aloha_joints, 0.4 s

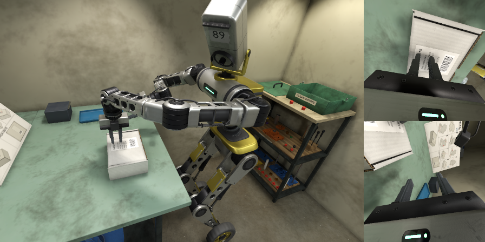R joints 50 52 -68 140 -1 -87 -12, 461 -173 145, 93 -2 -37, 37 -2 93, 60. L joints 93 -1 -97 55 96 -86 -36, 529 -31 90, 2 0 -100, -100 2 -2, 22. Torso joints 346. Base. Camera 530 660 599, -35 -78 -52, -93 37 7
[1.631, -0.022, -1.691, 0.956, 1.679, -1.496, -0.622, 0.20, 0.872, 0.911, -1.190, 2.446, -0.016, -1.520, -0.214, 0.55, 0.346, 0.000, 0.000, 0.000]

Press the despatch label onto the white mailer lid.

[1.618, -0.005, -1.695, 1.105, 1.658, -1.472, -0.488, 0.20, 0.870, 0.911, -1.191, 2.441, -0.020, -1.515, -0.213, 0.55, 0.347, 0.000, 0.000, 0.000]
